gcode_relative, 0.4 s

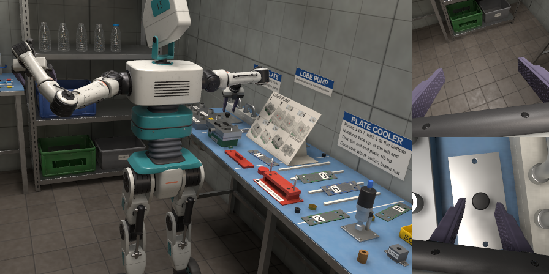R 457 -609 65, 39 -10 -91, -25 -97 0, 52. L 250 523 333, 70 -27 -66, -27 -96 10, 128. Base. Camera -1713 671 833, 83 -43 -36, -43 -90 9

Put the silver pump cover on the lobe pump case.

T1 G91 G1 X13.9 Y-3.4 Z-32.1
